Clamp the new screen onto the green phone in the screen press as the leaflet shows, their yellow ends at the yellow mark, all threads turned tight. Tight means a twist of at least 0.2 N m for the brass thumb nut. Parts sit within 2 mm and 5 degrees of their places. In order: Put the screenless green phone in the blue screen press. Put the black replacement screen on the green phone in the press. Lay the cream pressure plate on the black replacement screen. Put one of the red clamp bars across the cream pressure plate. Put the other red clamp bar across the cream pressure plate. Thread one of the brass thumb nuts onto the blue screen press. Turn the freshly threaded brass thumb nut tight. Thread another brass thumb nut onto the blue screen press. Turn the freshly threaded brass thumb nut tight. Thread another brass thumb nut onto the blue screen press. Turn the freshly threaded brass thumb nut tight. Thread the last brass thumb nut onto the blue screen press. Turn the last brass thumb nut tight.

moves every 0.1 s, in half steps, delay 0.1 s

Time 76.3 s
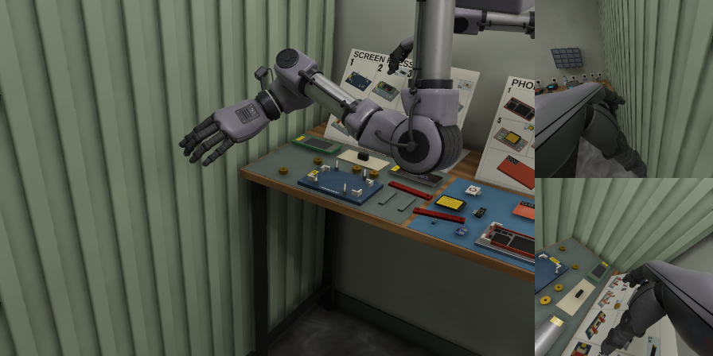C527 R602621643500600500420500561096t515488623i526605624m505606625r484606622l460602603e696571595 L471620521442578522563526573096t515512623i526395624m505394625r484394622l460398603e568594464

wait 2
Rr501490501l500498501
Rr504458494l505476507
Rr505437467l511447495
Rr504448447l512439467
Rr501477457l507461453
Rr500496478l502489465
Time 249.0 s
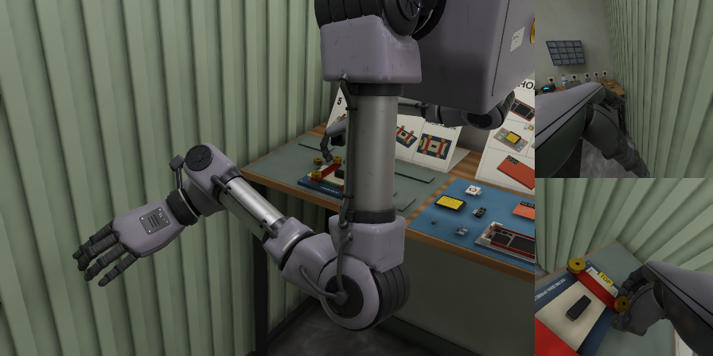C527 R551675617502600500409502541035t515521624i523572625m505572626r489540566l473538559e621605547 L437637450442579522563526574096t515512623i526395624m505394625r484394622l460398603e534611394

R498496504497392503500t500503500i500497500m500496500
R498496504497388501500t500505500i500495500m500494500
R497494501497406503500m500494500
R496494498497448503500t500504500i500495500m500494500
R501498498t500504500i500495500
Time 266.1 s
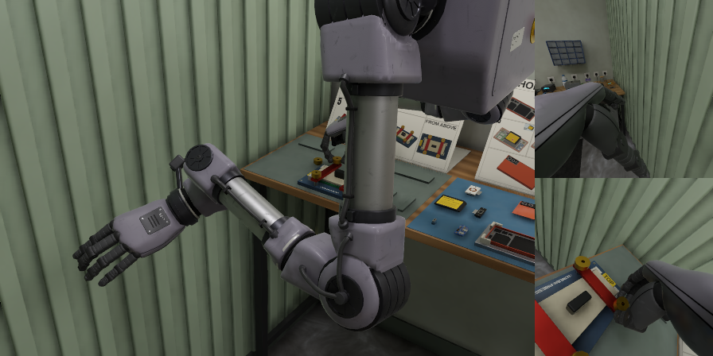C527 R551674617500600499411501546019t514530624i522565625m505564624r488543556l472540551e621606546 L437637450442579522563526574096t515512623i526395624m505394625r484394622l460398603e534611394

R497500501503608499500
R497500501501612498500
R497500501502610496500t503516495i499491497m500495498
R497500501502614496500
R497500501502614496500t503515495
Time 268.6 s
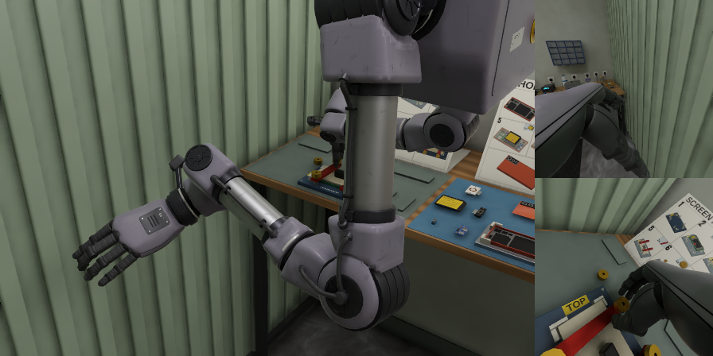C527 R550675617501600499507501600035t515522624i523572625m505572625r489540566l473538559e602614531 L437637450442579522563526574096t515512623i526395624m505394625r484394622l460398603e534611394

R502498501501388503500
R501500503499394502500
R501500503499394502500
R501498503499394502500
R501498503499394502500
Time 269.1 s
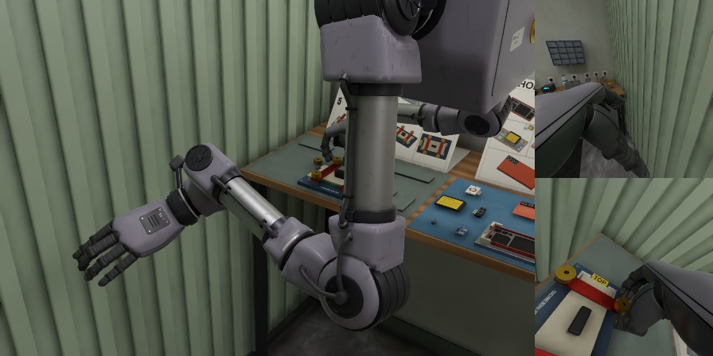C527 R550675617501600500421501561035t515522624i523572625m505572625r489540566l473538560e620608542 L437637450442579522563526574096t515512623i526395624m505394625r484394622l460398603e534611394

R501498503497394501500
R498496504497392503500t500501500i500499500m500499500
R498496504497388503500t500504500i500495500m500495500
R497496501497402501500i500501500m500492500
R496496498497440501500m500496500
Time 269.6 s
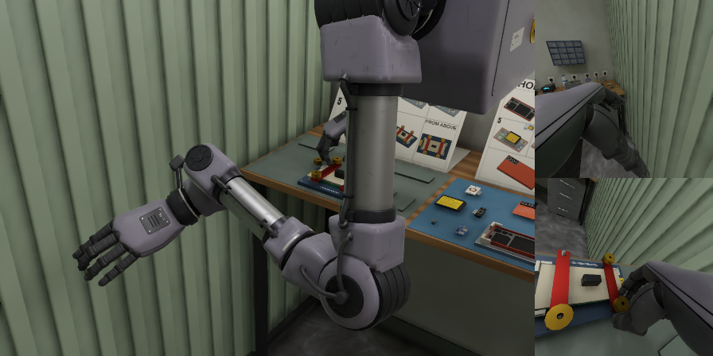C527 R551675617501600501402501478034t515523624i523572625m505572625r489540566l473538560e610599561 L437637450442578522562526574096t515512623i526395624m505394625r484394622l460398603e534611394

Rt500503500m500496500
Rt500499500i500499500m500501500
R501500498498500499500t501505499i500495499m500498499r500500499l500500499
Rt502512497i499491499m500494498r500500497l500500497
Rt502519495i499489498m500491497
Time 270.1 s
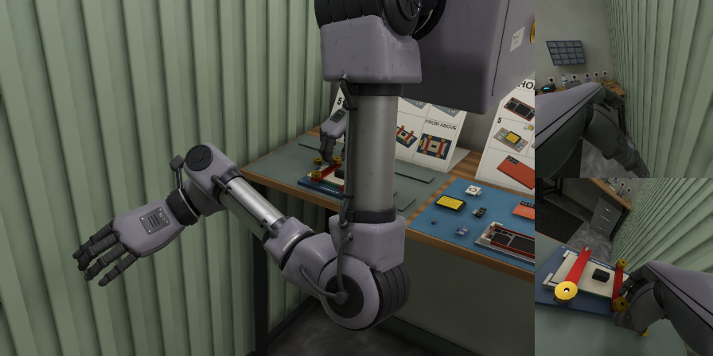C527 R550675617500600500417500445027t515526624i523571625m505566625r489540566l473538559e600596566 L437637450442578522562526574096t515512623i526395624m505394625r484394622l460398603e534611394

R500500500500506500500t502518495r500500497
R498500499500520500500t502518495i499493499m500491497r500500497l500500498
R500500500500546500500t502518494m500491497l500500498
R500502500500580500500t502519494m500491497r500500497l500500498
R501502498500600500500r500501497l500500498
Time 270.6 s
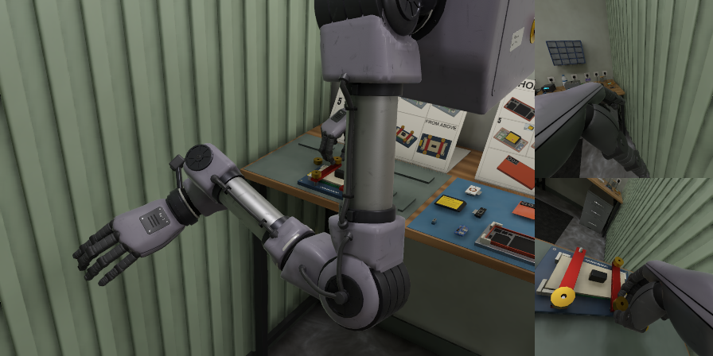C527 R551674617500600500409500459019t515530624i522565625m505562624r489540561l473538555e606598563 L437637450442578522563526574096t515512623i526395624m505394625r484394622l460398603e534611394

R499502497500606500500i499493498l500501498
R497502497502606501500
R497500497502602501500t503518494r500501498l500501498
R496500498502604501500
R496502498502606501500
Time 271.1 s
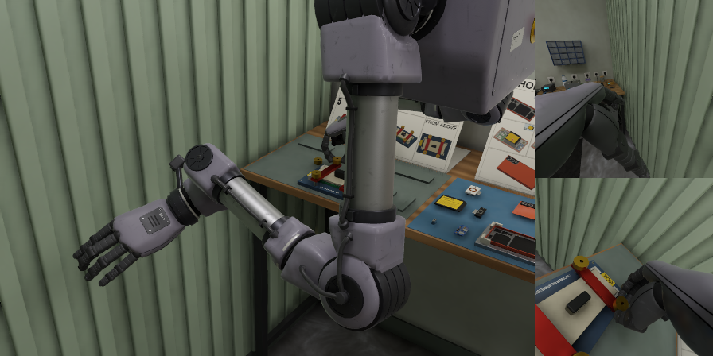C527 R551674617501600499413501548019t514530623i522565625m505563624r488541558l473539553e621606546 L437637450442579522563526574096t515512623i526395624m505394625r484394622l460398603e534611394

R496502498503608499500t504518495r500501499l500501499
R496502500503612499500
R496502500503612499500
R496500500501612498500
R495500502501614498500t504517494i500494498m500493497
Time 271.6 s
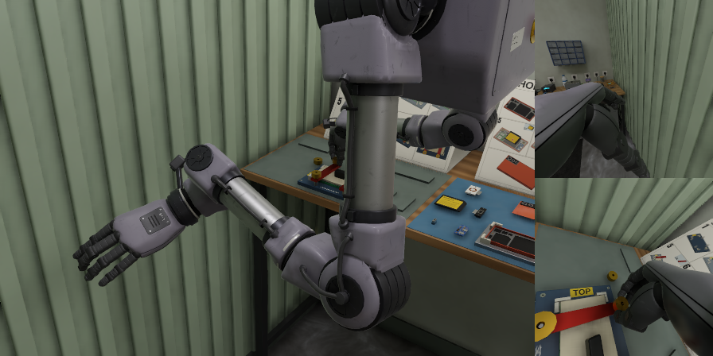C527 R551675617499600499493501600019t514530624i522565625m505562624r488543556l472540551e606613532 L437637450442578522562526574096t515512623i526395624m505394625r484394622l460398603e534611394

R495502502500616496500t504516495
R497500503500616496500
R497500503499612497500t504518494m500492497
R497500503499612497500t503515496i500495499m500494498
R497500503499610497500t501506499i500498500m500498500
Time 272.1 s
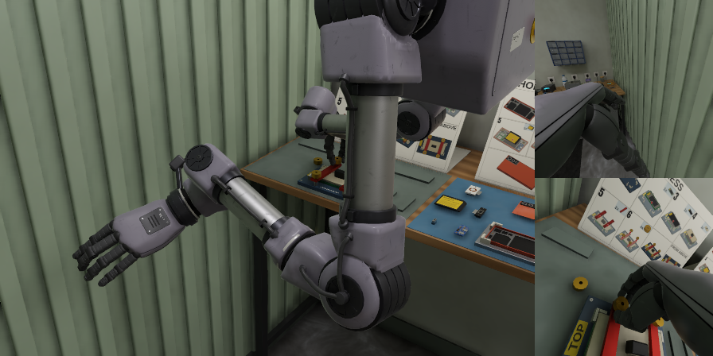C527 R551675617499600500582501558019t514530624i522565624m505562624r488543556l472540551e580609539 L437637450442578522562526574096t515512623i526395624m505394625r484394622l460398603e534611394

R498500504499606497500t500499500i500501500m500501500
R499498502499574497500
Rt501499500i500501500
R500498500498498499500t501499500i500501500m500499499
R500500500498476499500t500497500i500503500m500501499
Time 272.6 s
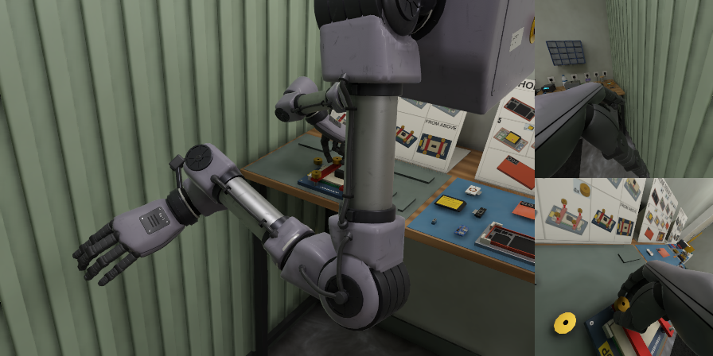C527 R550675617500600501599500488023t514528624i522566624m505565625r488543556l472540551e563594556 L437637450442578522562526574096t515512623i526395624m505394625r484394622l460398603e534611394

R500500500498444499500t500494500i500505500m500506500r500499502l500499502
R500500500500410500500t501495500m500507500r500499505l500499504
R502502496500392500500i500503501m500506501r500499505l500499504
R502502496500388500500i500501501m500502501r500499506l500499505
R500500500502388501500r500499505l500499504
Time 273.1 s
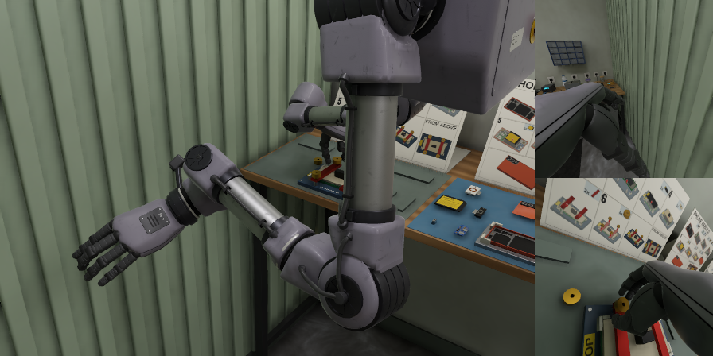C527 R550675617500600499589500545034t515522624i523572625m505572625r488542560l473539554e576606543 L437637450442579522562526574096t515512623i526395624m505394625r484394622l460398603e534611394

R502500501501386503500r500499504l500499504
R503500499501384503500
R502500501502384501500
R500500500501388503500r500500501
R500500500501388503500
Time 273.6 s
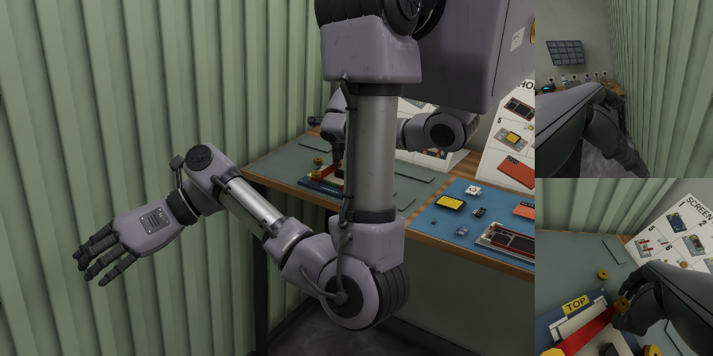C527 R550675617501600499506501600035t515522624i523572626m505572625r489540565l473538559e602614531 L437637450442579522563526574096t515512623i526395624m505394625r484394622l460398603e534611394

R502498501501388503500
R501498503499390502500
R501498503499396502500
R501498503499394502500
R501498503497396501500
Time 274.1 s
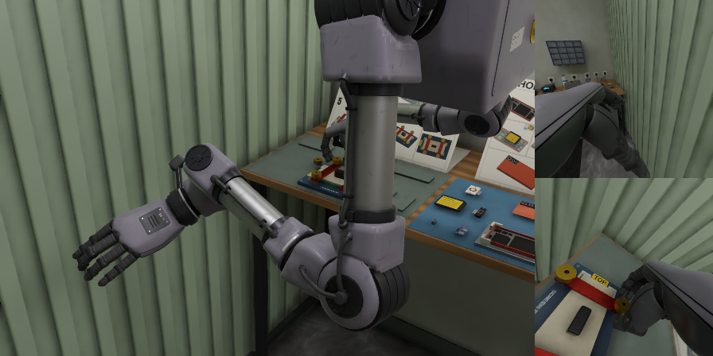C527 R550675617501600500420501560035t515522624i523572626m505572625r489540566l473538560e620608542 L437637450442578522563526574096t515512623i526395624m505394625r484394622l460398603e534611394

R499498502497394503500
R498496504497392503500t500501501i500497500m500497500
R501498503497388501500t500504501i499494500m500495500
R497496501497400501500i500498500m500495500
R501498492495440502500t500506500m500495500
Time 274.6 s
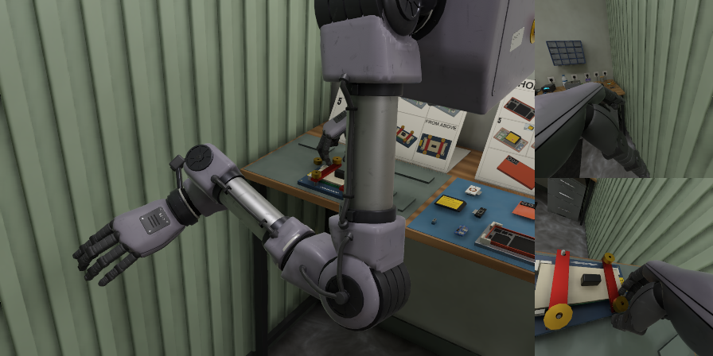C527 R550675618501600502405501468034t515523625i523574626m505570625r489540566l473538560e609599562 L437637450442578522562526574096t515512623i526395624m505394625r484394622l460398603e534611394

R502498496497478501500i500498500m500497500
Rt500507498i500494499m500498499r500500499l500500499
Rt501513496i499490498m500495498r500500497l500500497
R498500499498504499500t502517495i499491497m500494497
R498500499500518500500t502514496i500494498m500495498r500500497
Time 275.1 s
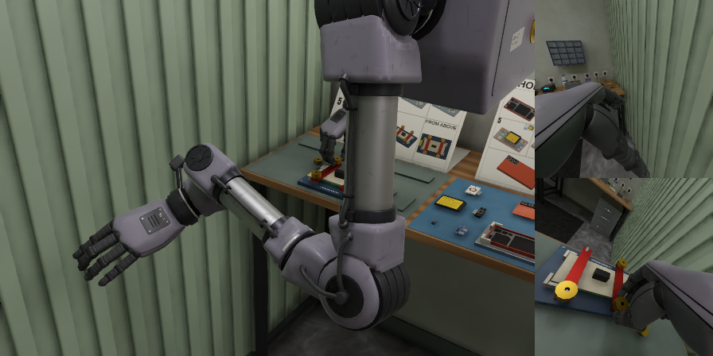C527 R551675617500600500417500444021t515529624i522565625m505565625r489540565l473538558e600596566 L437637450442578522562526574096t515512623i526395624m505394625r484394622l460398603e534611394

R500500500500538500500t502516495i499492498m500494498r500500497l500500498
R501500498500564500500t503519494i499491498l500500498
R498500499500584500500t503520493i499490497m500493497r500500497l500500498
R499500497500592500500r500501497l500500498
R499500497500596500500t503519494m500494498l500501498
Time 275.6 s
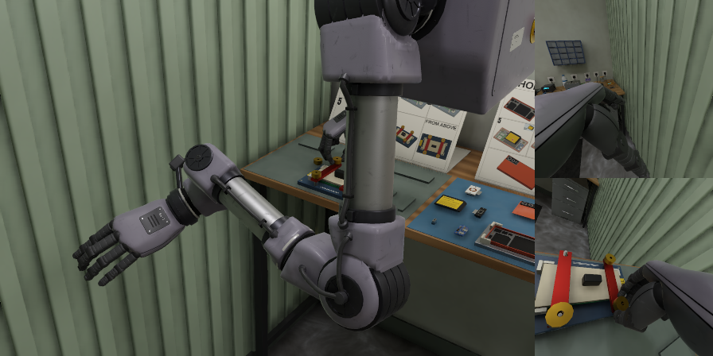C527 R551675617501600500401501484019t514530624i522565625m505563624r489540561l473538555e613600559 L437637450442579522563526574096t515512623i526395624m505394625r484394622l460398603e534611394

R499500497502598501500r500501497l500501498
R496500498502594501500
R496500498502594501500
R496498500504584502500t504517495i499491498r500501499l500501499
R496498500504548502500
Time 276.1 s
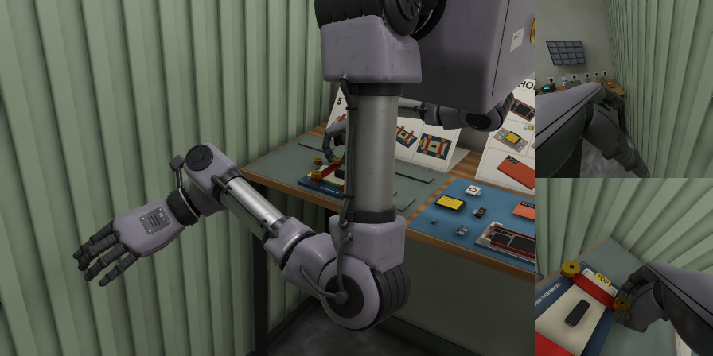C527 R551675617501600498418501558019t513530624i522565625m505563624r488542557l473539553e619608542 L437637450442579522563526574096t515512623i526395624m505394625r484394622l460398603e534611394

Rt505517495m500495498r500501499l500501499
Rt505516495i499492498l500501499
Rt505515496i499493498
R497500501500506500500t505521493i499490497m500493497r500500501
R497500501500520500500t506532487i499484495m500488495
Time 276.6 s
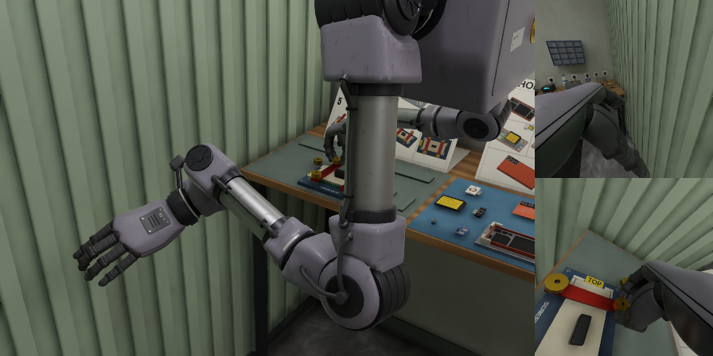C527 R551675617500600500439500579019t514529624i522564625m505563624r488543555l472540551e617610537 L437637450442578522562526574096t515512623i526395624m505394625r484394622l460398603e534611394

R497500501500532500500t506533485i499483494m500487494
R497500501500538500500t506535485i499482494m500486494
R497498501500538500500t506534485r500500499
R497498501501540498500
R497500501501536498500
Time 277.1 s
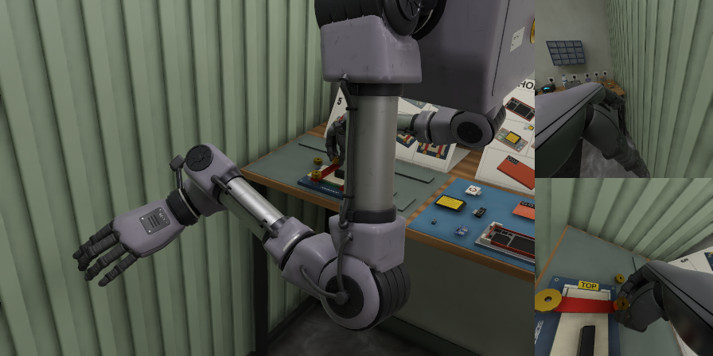C527 R551675617499600499461501592018t513530624i522564625m505563624r488543556l472540551e613612534 L437637450442578522562526574096t515512623i526395624m505394625r484394622l460398603e534611394

Rt508533486
R499500502502506501500
Rt509531487i499484494m500487494
hold
R499500502500504500500t508530488i499485495m500488495
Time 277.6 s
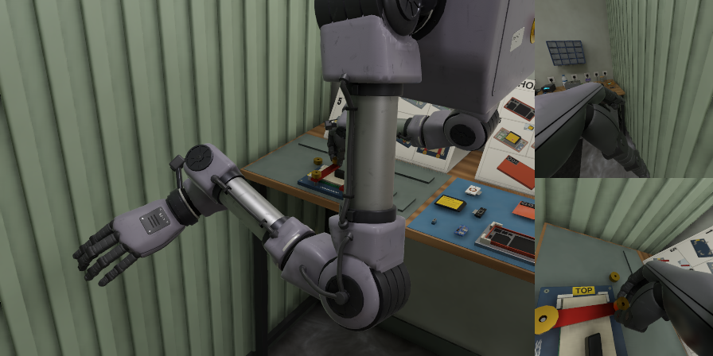C527 R550675617499600500477500597018t513530624i522563625m505563624r488543556l472540551e609613532 L437637450442578522562526574096t515512623i526395624m505394625r484394622l460398603e534611394

R499500502498516499500
R497500501498526499500
R497500501500530500500
R499500502501530498500
R499500502501528498500
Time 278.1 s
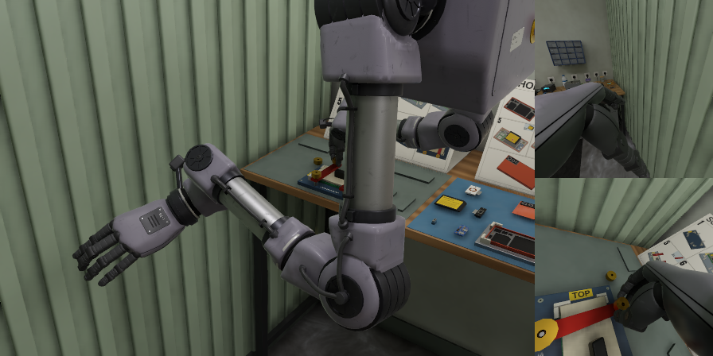C527 R550675617500600499489501599018t514530624i522563625m505563624r488543556l472540551e606613531 L437637450442578522562526574096t515512623i526395624m505394625r484394622l460398603e534611394

R499500502500526500500
R500500500500516500500
hold
hold
hold
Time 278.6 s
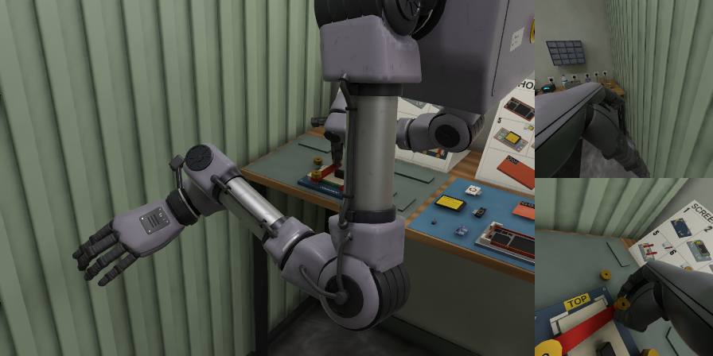C527 R550675617500600500508500600018t514530624i522563625m505563624r488543556l472540551e602614531 L437637450442578522562526574096t515512623i526395624m505394625r484394622l460398603e534611394

hold
hold
R502500501
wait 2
R502500501500514500500
R502500501500526500500
R502500501500532500500
R502500501500530500500
R502500501500520500500t508529489i499486495m500489496
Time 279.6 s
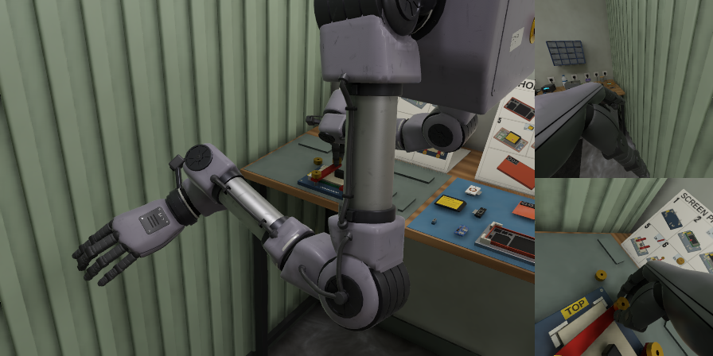C527 R550675617499600500525500597018t514530624i522563625m505563624r488543556l472540551e598614531 L437637450442578522562526574096t515512623i526395624m505394625r484394622l460398603e534611394

hold
R502500501
hold
R502500501499502497500
R502500501499512497500
R502500501500522500500
